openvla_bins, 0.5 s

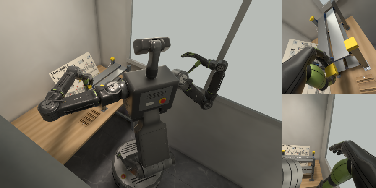R 305 -204 1145, -81 34 49, -33 -94 10, 96, tips 15 -12 123, 21 106 124, 4 106 125, -13 107 122, -28 104 102. L -379 -56 1220, -10 72 69, -32 63 -71, 25, tips 14 -28 124, 23 -67 125, 5 -68 125, -10 -43 56, -22 -42 51. Base. Camera 1863, 8 -72 -69

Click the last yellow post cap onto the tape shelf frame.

128 128 129 128 128 128 255 128 128 128 128 128 128 128 128 128 128 128 128 128 128 128 191 69 165 127 137 137 26 128 128 128 128 128 128 128 128 128 128 128 128 128 128 128 128 128 128
